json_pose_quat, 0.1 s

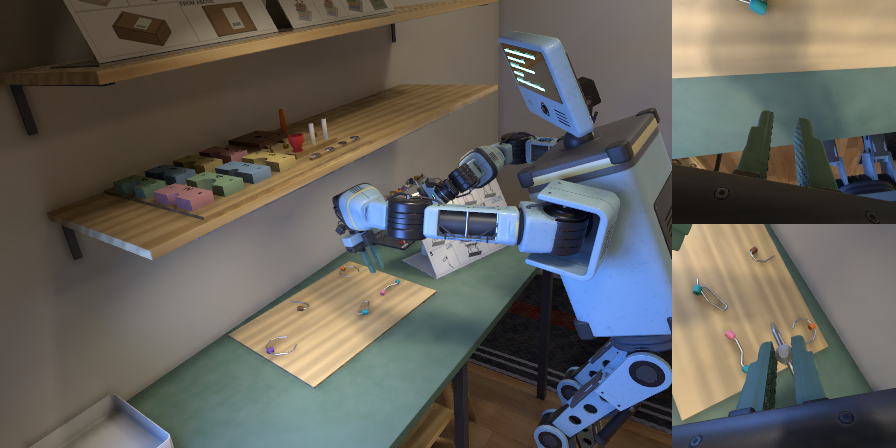R 561 61 256, 68 45 -58, 73 -33 60, 15. L 559 264 184, -35 -3 -94, -32 -94 15, 20. Base. Camera -247 1324 916, 61 -69 -40, -78 -62 -12
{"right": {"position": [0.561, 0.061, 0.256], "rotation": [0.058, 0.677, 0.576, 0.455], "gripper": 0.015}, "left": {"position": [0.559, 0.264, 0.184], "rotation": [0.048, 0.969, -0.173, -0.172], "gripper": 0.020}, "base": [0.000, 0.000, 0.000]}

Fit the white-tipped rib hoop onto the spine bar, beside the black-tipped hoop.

{"right": {"position": [0.609, 0.037, 0.272], "rotation": [0.075, 0.717, 0.504, 0.475], "gripper": 0.000}, "left": {"position": [0.565, 0.284, 0.173], "rotation": [0.004, 0.953, -0.243, -0.180]}}
